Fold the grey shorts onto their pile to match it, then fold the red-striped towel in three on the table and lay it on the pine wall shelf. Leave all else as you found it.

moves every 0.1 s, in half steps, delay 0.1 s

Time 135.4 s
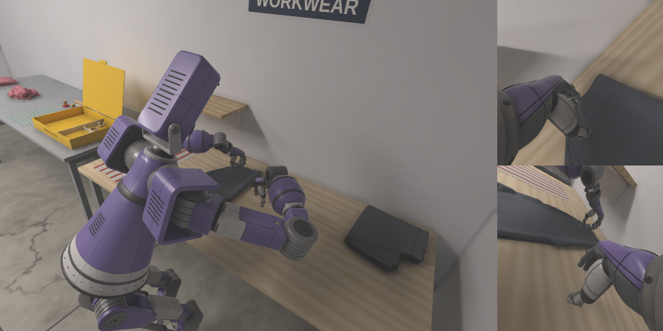C532 R527680473500600500475500597060t515509624i521584626m504584625r487585622e546636377 L501694559503600508426508433051t515486624i521420626m504420625r487419621e407650529

L536512519487478506500
L529512517490482506500
L522508516493488504500
L515508511496492501500
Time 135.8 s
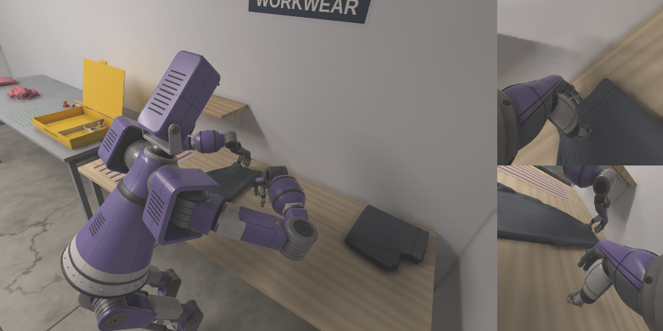C532 R527680473500600500475500597060t515509624i521584626m504584625r487585622e546636377 L509696562498600498438497422051t515486624i521420626m504420625r487419621e420651527

hold
L501502502500498500500
hold
hold
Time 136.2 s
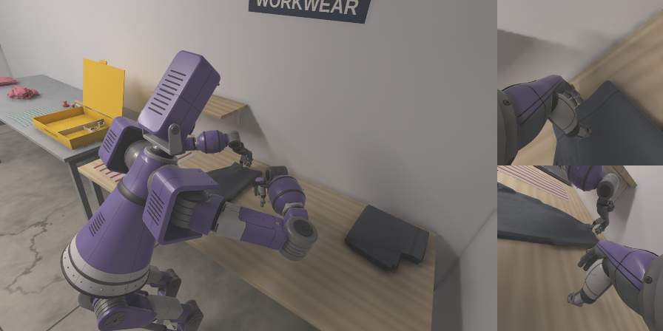C532 R527680473500600500475500597060t515509624i521584626m504584625r487585622e546636377 L511697563497600496441495420051t515486624i521420626m504420625r487419621e424651526

L501500502
L501504504
L504510507
L505516509
L506520510
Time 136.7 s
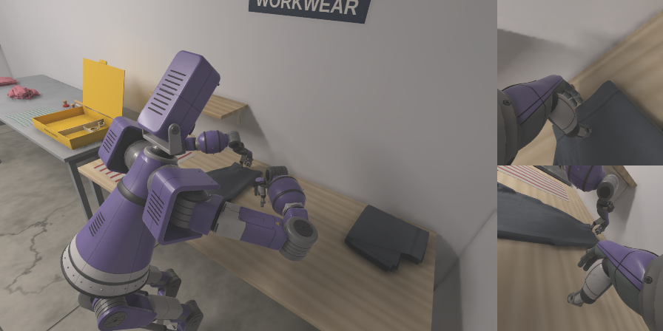C532 R527680473500600500475500597060t515509624i521584626m504584625r487585622e546636377 L511698564498600496441495420051t515486624i521420626m504420625r487419621e425651526

L505522509
L502524506
L501522502
L500518500
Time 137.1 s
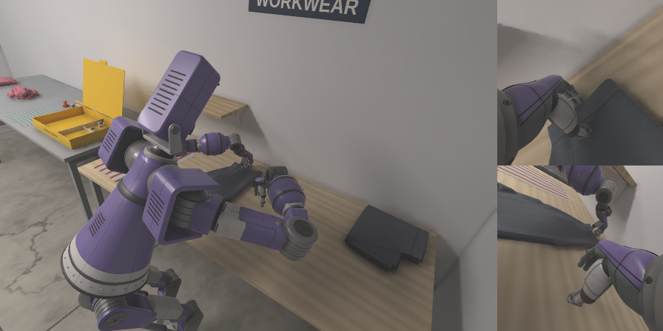C532 R527680473500600500475500597060t515509624i521584626m504584625r487585622e546636377 L512702566497600496441495420051t515486624i521420626m504420625r487419621e427652525

L500514500
L499512498
L499510498i501498500
hold
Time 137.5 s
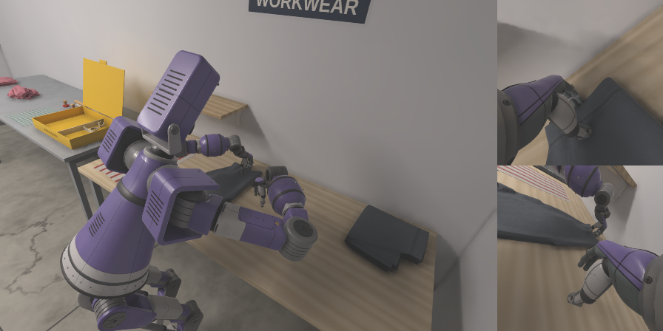C532 R527680473500600500475500597060t515509624i521584626m504584625r487585622e546636377 L512704566498600497441496420052t515487624i520421625m504420625r487419621e427653525

L499508498
hold
hold
Li501498500
L500506500
Lt501500501
hold
Li500498500
L499508498
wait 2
L499506498t500496499i500505500m500505500r500505500
L497506497
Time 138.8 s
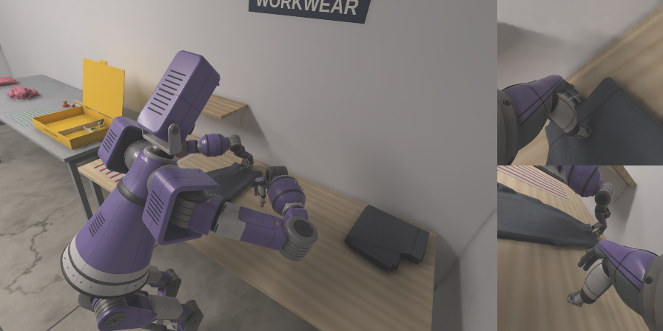C532 R527680473500600500475500597060t515509624i521584626m504584625r487585622e546636377 L512704566498600496441495420053t515487625i521419625m504420625r487419621e427652525

L495508494503500500500t500495499r500505500
L495506494t501495500i500505500m500505500r500505500
L495506494502500499500r500505500
L496508495t500496500i500505500m500505500r500505500
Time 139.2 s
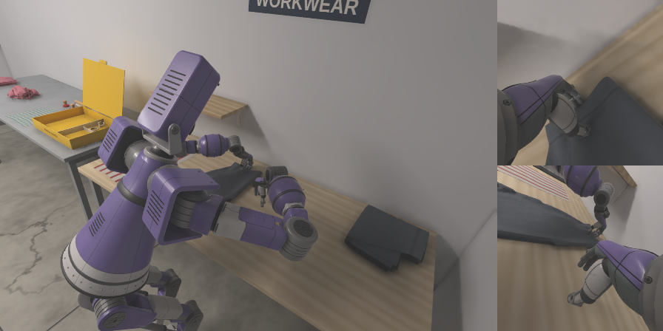C532 R527680473500600500475500597060t515509624i521584626m504584625r487585622e546636377 L512704565498600497441496420045t515483624i521423625m504425625r487425621e426653525

L496508495t500496500i500505500m500505500r500505500
L495508494t501496500m500505500r500505500
L493508495i500505500m500505500r500505500
L493508495t501496500i500505500m500505500r500505500
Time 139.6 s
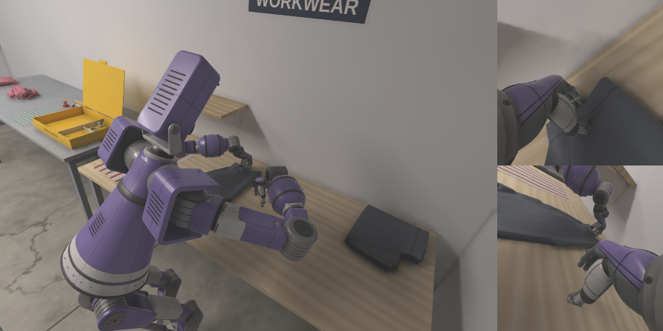C532 R527680473500600500475500597060t515509624i521584626m504584625r487585622e546636377 L511704564498600497441497420036t514480624i521428625m504430625r487431622e425653525

L495508494i500505500m500505500r500505500
L495508494t501496501i500505500m500506500r500505500
L495508494i500505500m500506500r500505500
L495510494t501496501i500506500m500506500r500505500
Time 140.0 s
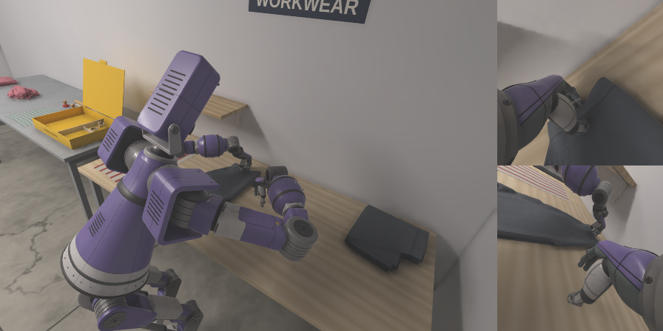C532 R527680473500600500475500597060t515509624i521584626m504584625r487585622e546636377 L510704564498600498441497420027t514476624i521433626m504435626r487437622e424654525

L495510494t500495500i500506500m500507499r500506500
L495508494t501495500i500506500m500507499r500506500
L495508494t501495500i500507499m500507499r500506500
L495508494t501495500i500508499m500506499r500506499
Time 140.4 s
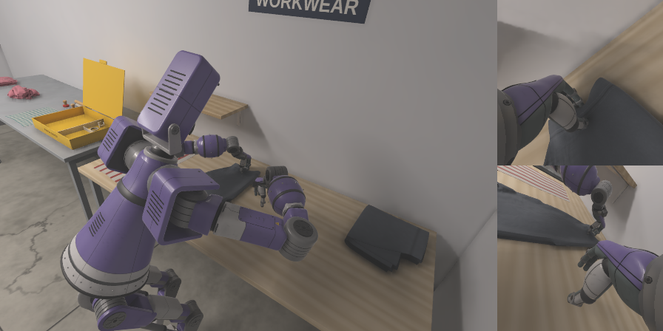C532 R527680473500600500475500597060t515509624i521584626m504584625r487585622e546636377 L510703563498600498441497420017t514472624i521439626m504441626r487443622e423654525

Lt500496500i500508499m500507499r500506499
Lt500499499m500507499r500506499
Lt500499499i499502499m500507499r500506500
Lt501490498i499505498m500503498r500503500
